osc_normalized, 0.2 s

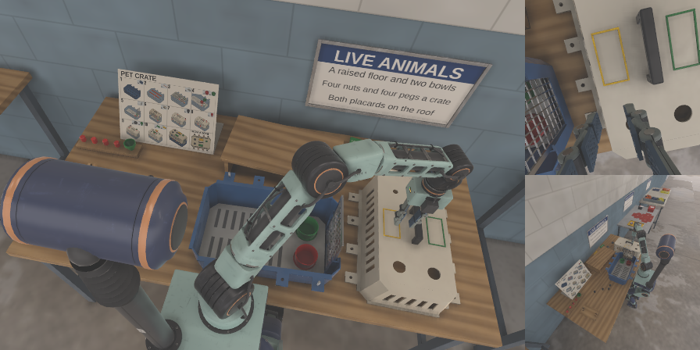R 348 -479 288, 0 0 -100, 3 -100 0, 33. Base. Camera -224 -90 1192, 58 5 -81, 16 -98 5

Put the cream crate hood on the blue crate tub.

[0.000, 0.000, 0.000, 0.000, 0.000, 0.000, 0.52, 0.000, -0.174, 0.000]
